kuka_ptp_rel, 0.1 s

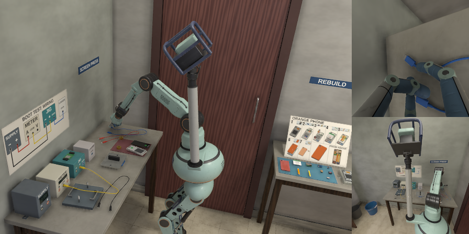R joints 18 49 91 -107 14 -53, 623 -276 840, 49 -42 -77, -58 50 -64, 29, tips 0 26 111, 18 11 147, -18 10 147. Torso joints 278. Base. Camera -265 1780 2006, 17 -88 -43, -97 -23 8

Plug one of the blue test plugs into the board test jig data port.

PTP_REL {A1 0.10, A2 1.20, A3 -1.14, A4 -0.39, A5 -0.09, A6 0.20}
GRIP(28.6)
